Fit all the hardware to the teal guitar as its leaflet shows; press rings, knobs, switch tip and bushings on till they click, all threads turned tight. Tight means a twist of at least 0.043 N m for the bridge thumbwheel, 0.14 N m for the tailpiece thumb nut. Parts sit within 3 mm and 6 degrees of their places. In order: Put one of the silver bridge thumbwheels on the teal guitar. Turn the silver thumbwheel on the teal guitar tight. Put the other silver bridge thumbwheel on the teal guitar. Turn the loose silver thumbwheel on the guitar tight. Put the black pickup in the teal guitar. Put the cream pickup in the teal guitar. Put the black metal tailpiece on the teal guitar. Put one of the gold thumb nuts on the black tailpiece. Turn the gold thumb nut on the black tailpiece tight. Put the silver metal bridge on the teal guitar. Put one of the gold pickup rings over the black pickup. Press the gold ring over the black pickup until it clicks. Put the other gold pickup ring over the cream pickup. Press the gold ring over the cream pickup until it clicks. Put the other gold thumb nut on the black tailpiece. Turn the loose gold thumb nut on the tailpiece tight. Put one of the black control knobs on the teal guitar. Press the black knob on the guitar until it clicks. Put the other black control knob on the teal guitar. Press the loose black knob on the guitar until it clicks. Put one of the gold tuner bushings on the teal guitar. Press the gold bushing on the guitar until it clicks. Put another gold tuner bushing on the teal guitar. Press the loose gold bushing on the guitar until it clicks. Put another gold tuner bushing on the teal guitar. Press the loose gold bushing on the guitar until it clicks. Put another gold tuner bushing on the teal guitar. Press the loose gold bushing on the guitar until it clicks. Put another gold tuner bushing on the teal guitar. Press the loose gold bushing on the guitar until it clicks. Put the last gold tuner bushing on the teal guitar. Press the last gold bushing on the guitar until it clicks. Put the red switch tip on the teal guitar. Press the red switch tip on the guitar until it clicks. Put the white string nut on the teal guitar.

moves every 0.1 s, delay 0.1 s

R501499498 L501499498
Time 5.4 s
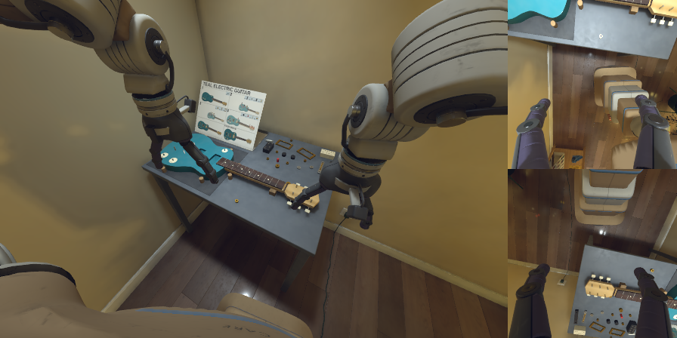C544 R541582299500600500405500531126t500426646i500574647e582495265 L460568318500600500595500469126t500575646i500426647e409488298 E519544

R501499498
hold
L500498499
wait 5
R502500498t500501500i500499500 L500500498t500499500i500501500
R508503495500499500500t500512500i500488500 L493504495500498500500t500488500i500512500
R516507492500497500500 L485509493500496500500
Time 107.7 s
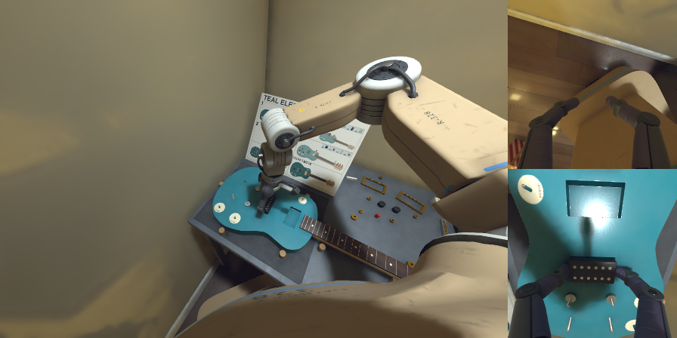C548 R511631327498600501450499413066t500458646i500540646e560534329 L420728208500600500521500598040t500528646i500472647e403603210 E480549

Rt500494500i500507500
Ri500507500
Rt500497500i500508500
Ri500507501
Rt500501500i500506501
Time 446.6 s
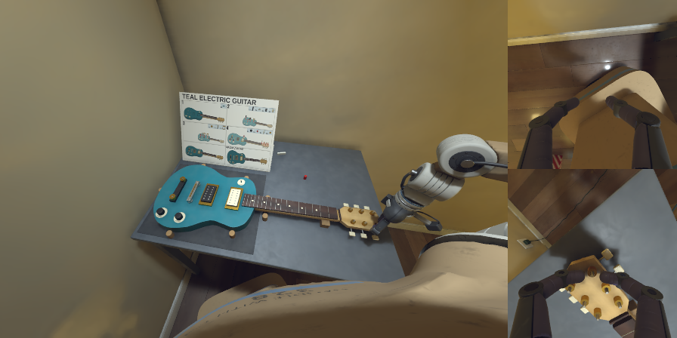C548 R599634307501600500424501435020t500481630i500518631e635540277 L420728209500600500521500598040t500528646i500472647e403603210 E480549

R499505499
hold
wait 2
Rt500505500i500496500
hold
Ri500495500
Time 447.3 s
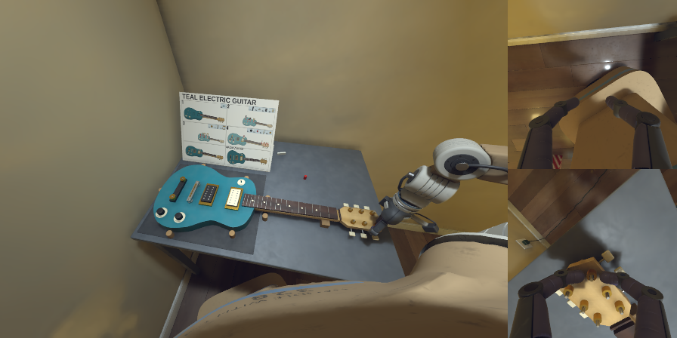C548 R599635307501600500424501435017t500483630i500516630e635540278 L420728209500600500521500598040t500528646i500472647e403603210 E480549

Rt500499500i500499500
Rt500500499i500498499
hold
R500498498t500502499i500497498
R500497498t500502500i500497499
R500496499
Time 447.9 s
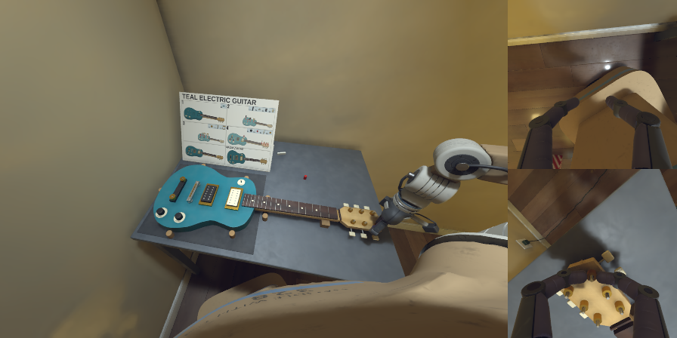C548 R599635307501600500424501435011t500485629i500512629e635540277 L420728209500600500521500598040t500528646i500472647e403603210 E480549

R500495499t500502500
R499495499t500503499i500497499
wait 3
Rt500501500i500499500
Rt500499500i500499500
Rt500498500i500502500
Rt500495500i500505500
Rt500495500i500506500
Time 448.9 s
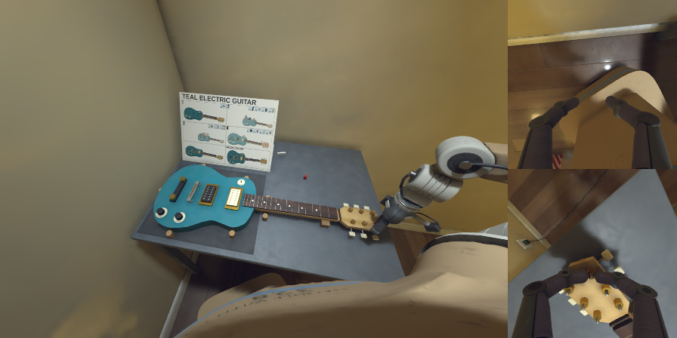C548 R599634307501600500424501435010t500485629i500512629e635540277 L420728209500600500521500598040t500528646i500472647e403603210 E480549

Ri500505500
Ri500504501
hold
hold
Rt500500501
R500497499
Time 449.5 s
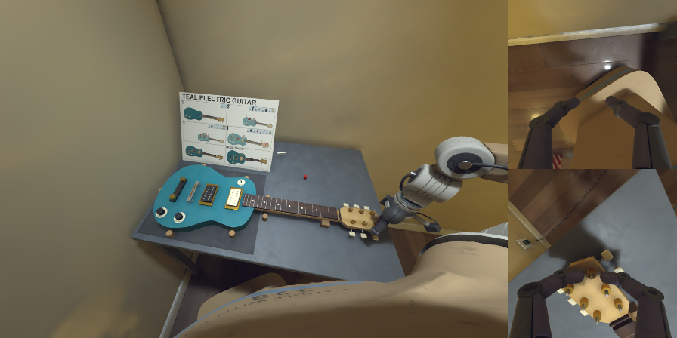C548 R599634307501600500424501435021t500481630i500518630e635540277 L420728209500600500521500598040t500528646i500472647e403603210 E480549

R500494499
R500490499
R499486499
R498482501t500499500
R495478505500499500500e500495504
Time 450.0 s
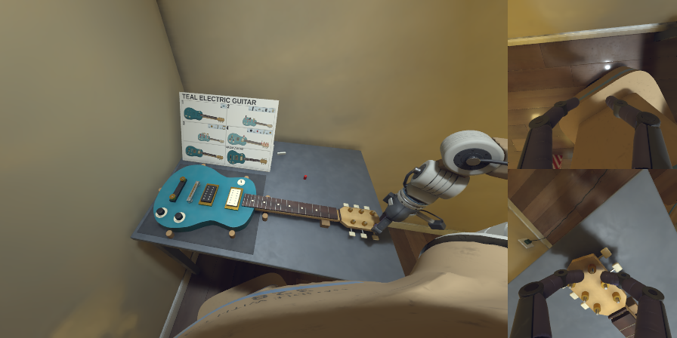C548 R599628308501600500424501435021t500481630i500518630e635540276 L420728209500600500521500598040t500528646i500472647e403603210 E480549

R488480514500497500500e496495518
R480487525500495500500
R474494534500494500500
R472500537500493500500
R473503536500493500500
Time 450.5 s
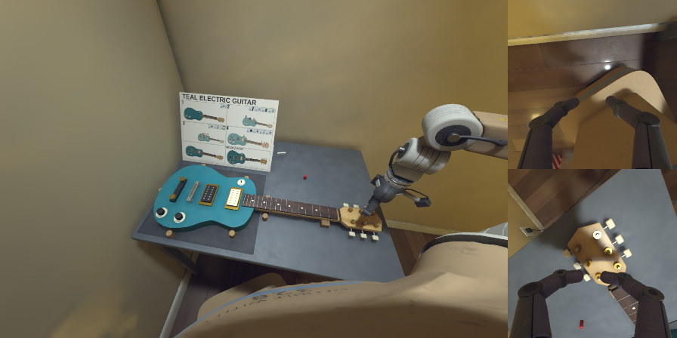C548 R589623322500600500430500429022t500480630i500519630e628538293 L420728209500600500521500598040t500528646i500472647e403603210 E480549

R473504535500494500500
R473503533500494500500
R475501531501494500500e474494531
R480499526501495500500e477490522
R484497520501496500500e480490517
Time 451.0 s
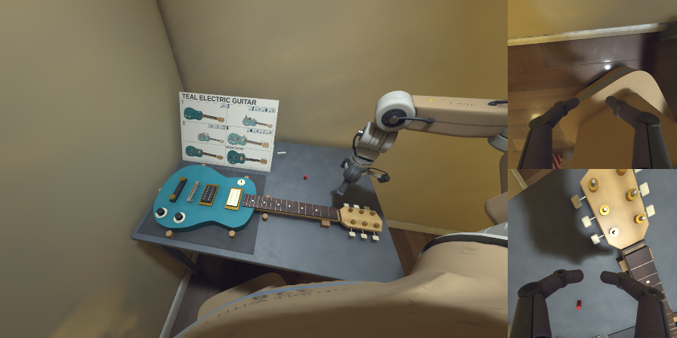C548 R576625339500600500438500421022t500480630i500519630e614536310 L420728208500600500521500598040t500528646i500472647e403603209 E480549

R490497513e486494511
R496497505501499500500e495496505
hold
hold
hold
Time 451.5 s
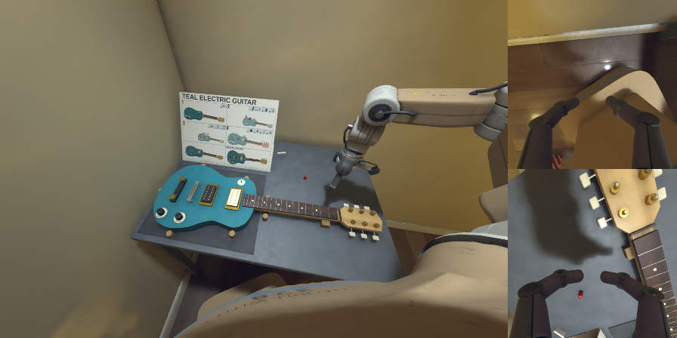C548 R573625343500600500440500420022t500480630i500519630e611535313 L420728208500600500521500598040t500528646i500472647e403603210 E480549

B501498505
B504492519
B507486537
B509481549
B510481550
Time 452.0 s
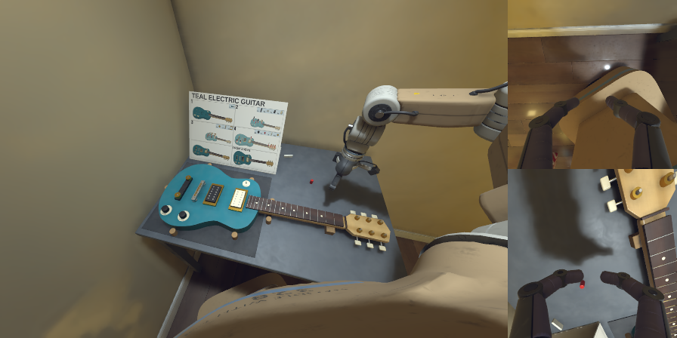C548 R573625343500600500440500420022t500480630i500519630e611535313 L420728209500600500521500598040t500528646i500472647e403603210 E480549

B508484541
B504491524
hold
hold
hold
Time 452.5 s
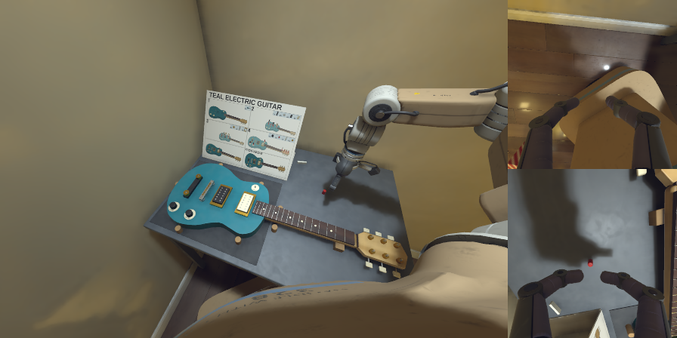C548 R573625343500600500440501420022t500480630i500519630e611534313 L420728208500600500521500598040t500528646i500472647e403603209 E480549

hold
hold
hold
hold
R496507503500502500500
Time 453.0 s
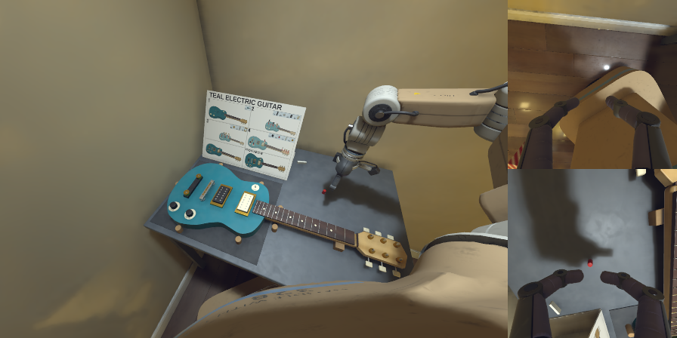C548 R573625343500600500440500420022t500480630i500519630e611535313 L420728208500600500521500598040t500528646i500472647e403603210 E480549

R494515507500504500500
R493520508
R495519506501502500500
R497511502501502500500
R499502500
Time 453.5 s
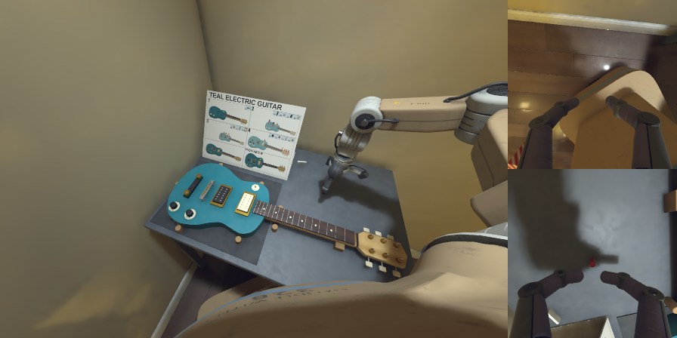C548 R570634346501600500436500423022t500480630i500519630e606539316 L420728208500600500521500598040t500528646i500472647e403603209 E480549

hold
R500498499
R500500499
R500508499
R500517499
R500520499
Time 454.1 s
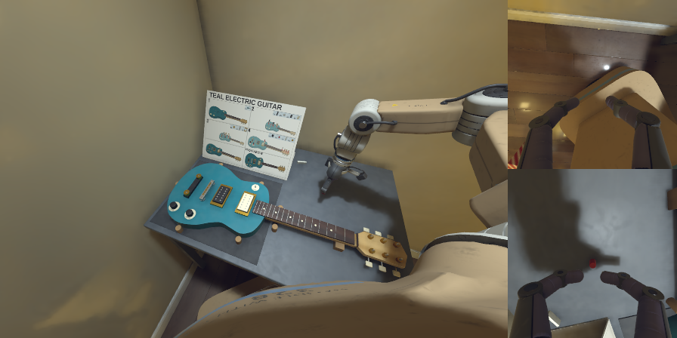C548 R570637346500600500436501423022t500480630i500519630e606541317 L420728208500600500521500598040t500528646i500472647e403603210 E480549

R499517499500500501500
R499512499
R500507498
hold
R500500499
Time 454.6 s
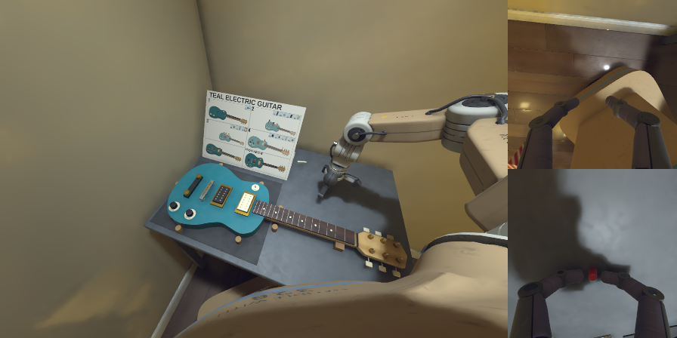C548 R570644346500600500436500423022t500480630i500519630e604544317 L420728208500600500521500598040t500528646i500472647e403603209 E480549

hold
Rt500506500i500495501
hold
Ri500495500
Rt500503500i500494500
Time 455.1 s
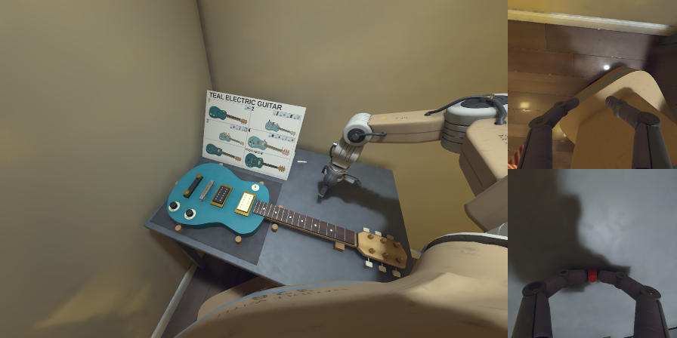C548 R570644346500600500436500423013t500485630i500514631e604544317 L420728208500600500521500598040t500528646i500472647e403603209 E480549

Rt500503500i500494500
hold
Rt500500498i500497497
Rt500503497i500494495
Rt500505496i500491493
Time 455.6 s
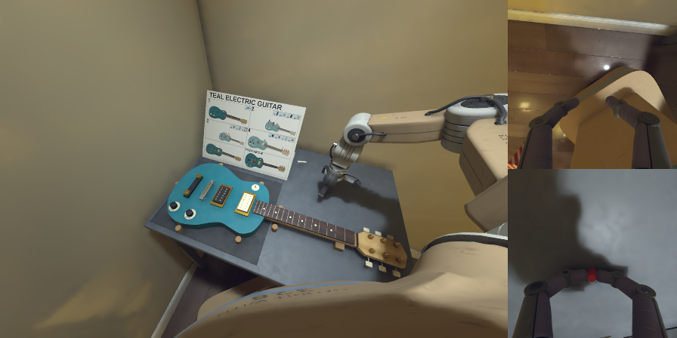C548 R570644346500600500436500423009t500486630i500511630e604544317 L420728208500600500521500598040t500528646i500472647e403603210 E480549

Ri500492495
Rt500506497i500491496
hold
hold
R500496499
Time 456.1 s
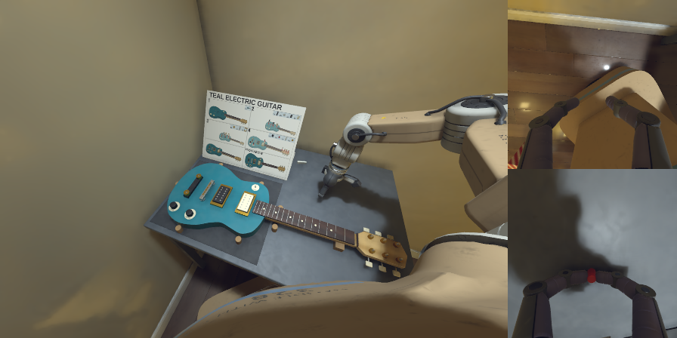C548 R570644346500600500436500423007t500487629i500510630e604544317 L420728208500600500521500598040t500528646i500472647e403603209 E480549

R500493499
R500489499
R499485498500499500500
R492480499500496500500
R484477499500492500500
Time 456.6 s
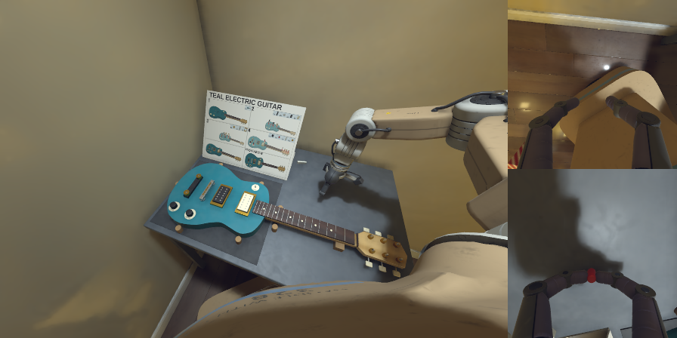C548 R569638346499600500438500422007t500487629i500510630e605541317 L420728208500600500521500598040t500528646i500472647e403603210 E480549

R469479499500485499500
R457482498500479499500e469489518
R450486499500476500500e462491520
R449488499500474500500e458492519
R449490498500474500500
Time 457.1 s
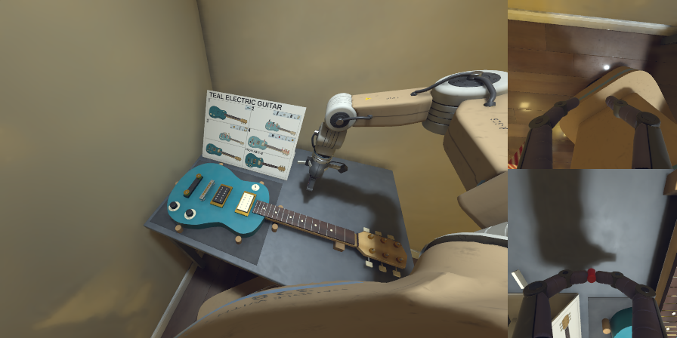C548 R547630346500600500471500404007t500487629i500510630e590536325 L420728208500600500521500598040t500528646i500472647e403603209 E480549

R449490498500474500500
R450490498500475501500
R450490498500475501500
R450490499500475500500
R451491499500475500500
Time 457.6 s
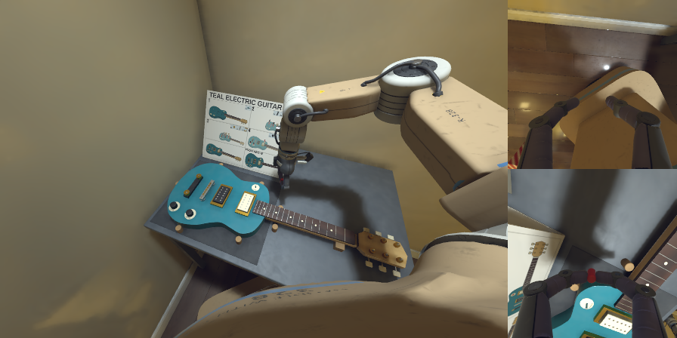C548 R520625345500600500519500402007t500487629i500510630e565533329 L420728208500600500521500598040t500528646i500472647e403603209 E480549

R454494498500477501500
R460499498501480501500
R472507499501485500500
R483512500500491500500
R493508500500496501500
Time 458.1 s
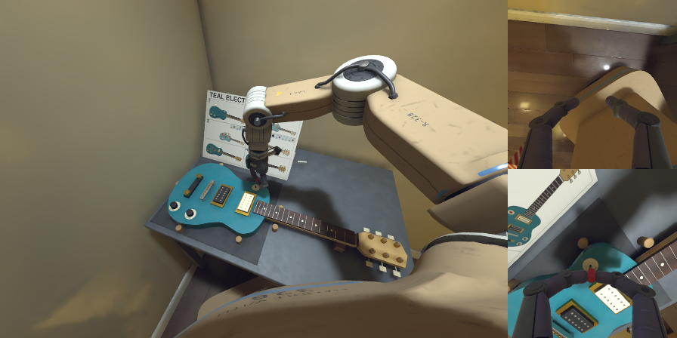C548 R501627345500600500549499413007t500487629i500510630e546535326 L420728208500600500521500598040t500528646i500472647e404603209 E480549

hold
hold
R501499499
R501500499
R502502498
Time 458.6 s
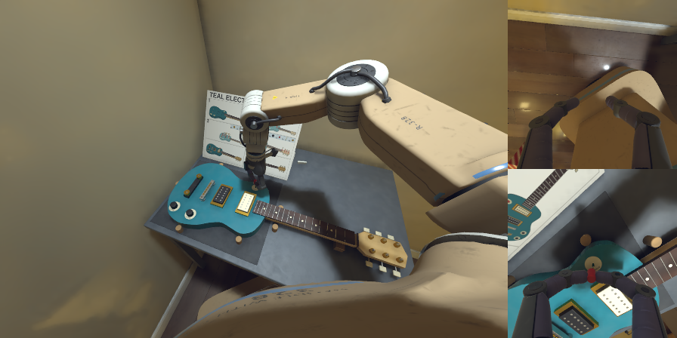C548 R501628345500600500550500414007t500487629i500510630e546535326 L420728208500600500521500598040t500528646i500472647e404603209 E480549

R504504498
R503504499
R502503499
R501503499
R501503499
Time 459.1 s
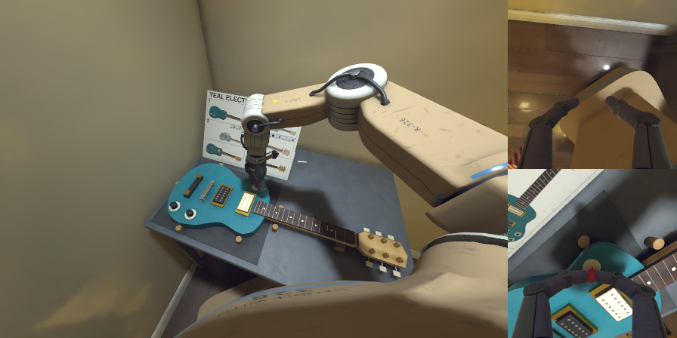C548 R501631345500600500550500414007t500487629i500510630e546537326 L420728208500600500521500598040t500528646i500472647e404603209 E480549

R501502499
R501501499
hold
hold
Rt500507497i500488493
R501500499t500513492i500479485
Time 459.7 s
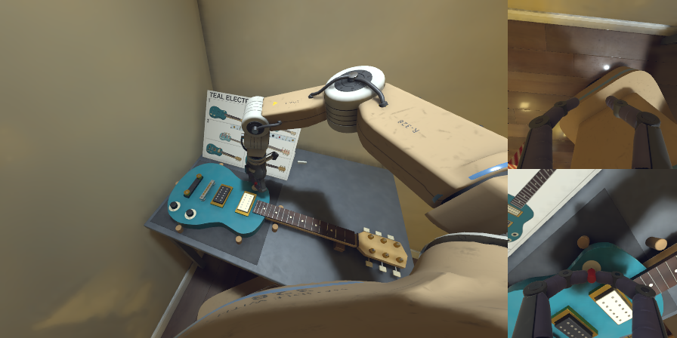C548 R501632345500600500550500414007t500487629i500510630e546537326 L420728208500600500521500598040t500528646i500472647e404603209 E480549

R501501499t500518488i500473478
R501502499
R501502499t500518488i500472477
R501503499
R501504499
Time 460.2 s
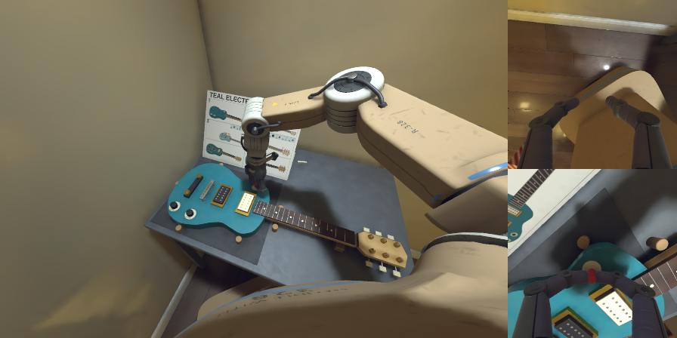C548 R501632345499600500550500414007t500487629i500511630e546538326 L420728208500600500521500598040t500528646i500472647e404603210 E480549

R501504499
R501503499
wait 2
Rt500514492i500477484
Rt500505498i500491496
Rt500499500i500501500
Rt500497500i500503500
Rt500495500i500505500
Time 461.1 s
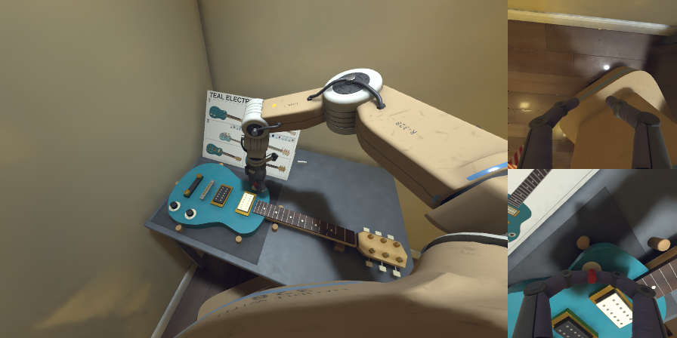C548 R501633345499600500550500414008t500487629i500511630e546539326 L420728208500600500521500598040t500528646i500472647e404603210 E480549

hold
Ri500504500
Rt500499501
R501497499i500502501
R501486500
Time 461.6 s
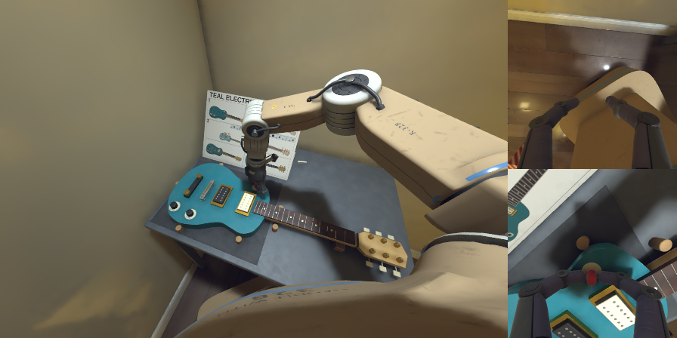C548 R501634345500600500550500414018t500482629i500517630e546539326 L420728208500600500521500598040t500528646i500472647e404603209 E480549

R501475500
R501480500
R502492499
hold
R501499499
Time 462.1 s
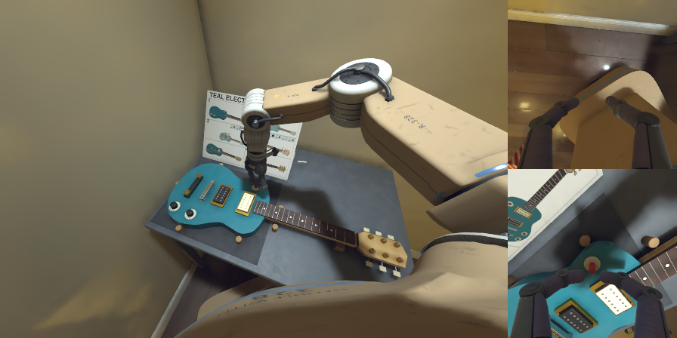C548 R501627345499600500550500414019t500482630i500517631e547534327 L420728208500600500521500598040t500528646i500472647e404603209 E480549

Rt500506500i500495500
hold
Ri500495500
Rt500503500i500495500
Rt500502500i500495500
Rt500503500i500495500
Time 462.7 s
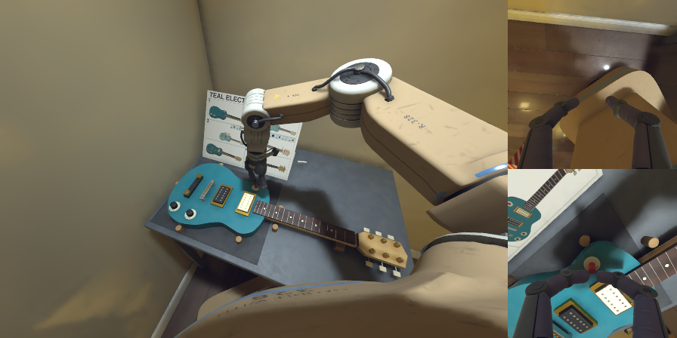C548 R501627345500600500550500414007t500488630i500511631e547534327 L420728208500600500521500598040t500528646i500472647e404603209 E480549

Rt500503500i500495500
Rt500504500i500495500
R501500499t500504500
R501505499t500504500
R501511499t500501498i500495497
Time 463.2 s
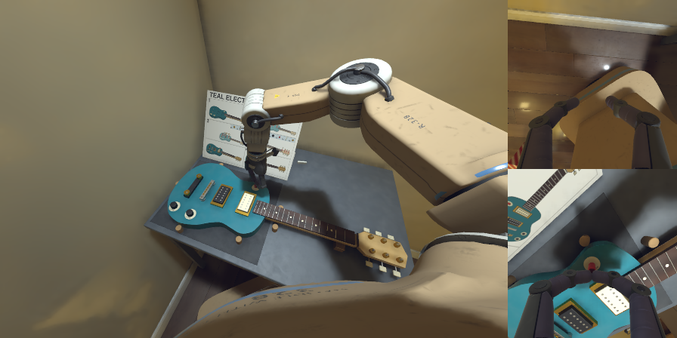C548 R501628345500600500550500414000t500492630i500506632e547535327 L420728208500600500521500598040t500528646i500472647e404603209 E480549

R501512500500500500500t500501498
R502513500t500509494i500483490
R502513499t500518489i500473480
R501510500t500522484i500468472
R502510500t500520485i500468473
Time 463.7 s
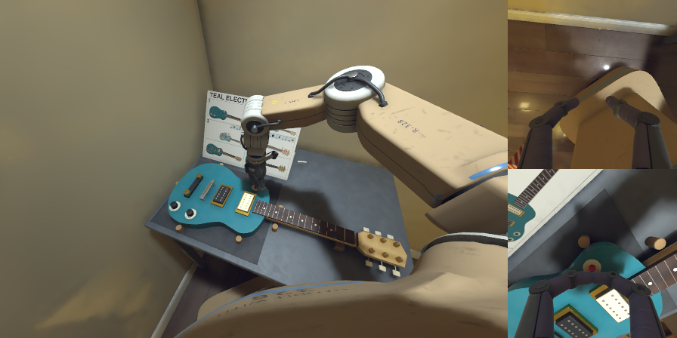C548 R501631345499600500550500414000t500494627i500505627e546537327 L420728209500600500521500598040t500528646i500472647e404603210 E480549

R502509499
R502505499i500468474
R502500499t500519486
R502497499t500514491i500475483
R502496500t500502498i500493496e499494500
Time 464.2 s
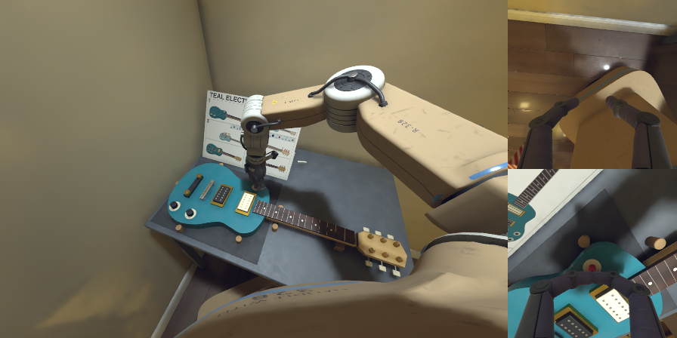C548 R501631345500600500551500414000t500494628i500504629e546537327 L420728209500600500521500598040t500528646i500472647e404603210 E480549

R502496500t500489501i500511501
Rt500488502i500514502
Ri500513502
hold
Rt500499500
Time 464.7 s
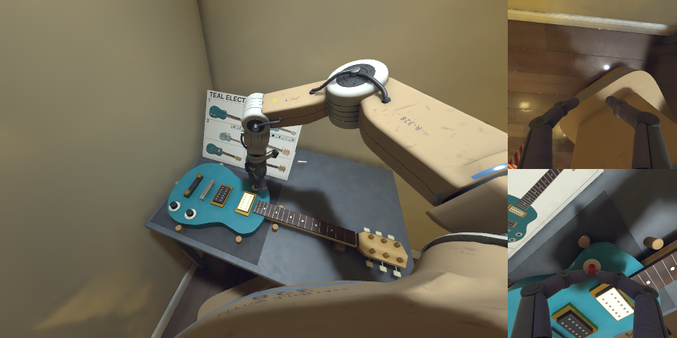C548 R501630345500600500550500414017t500483630i500516631e546535326 L420728208500600500521500598040t500528646i500472647e403603209 E480549

hold
hold
R501500499
R501507499
R501513499
R501509499
